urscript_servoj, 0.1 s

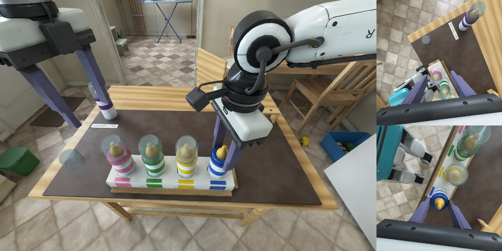R joints 121 30 -107 117 -66 78 156, 357 -88 994, 0 1 -100, 97 26 0, 56. L joints 111 47 -79 104 -68 111 132, 401 215 1110, -1 0 -100, 93 -36 -1, 75. Torso joints 344. Base. Head 0 46. Camera 151 0 1314, 70 0 -72, 0 -100 0
servoj([2.1087, 0.5198, -1.8618, 2.0419, -1.1528, 1.3598, 2.7172]) # right
rq_move(144) # right
servoj([1.9406, 0.8143, -1.3824, 1.8177, -1.1839, 1.9431, 2.3049]) # left
rq_move(106) # left
set_torso([0.344])
set_base([0.000, 0.000, 0.0000])
set_head([-0.0008, 0.8009])

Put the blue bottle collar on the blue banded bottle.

servoj([2.1088, 0.5190, -1.8622, 2.0414, -1.1530, 1.3604, 2.7180]) # right
rq_move(124) # right
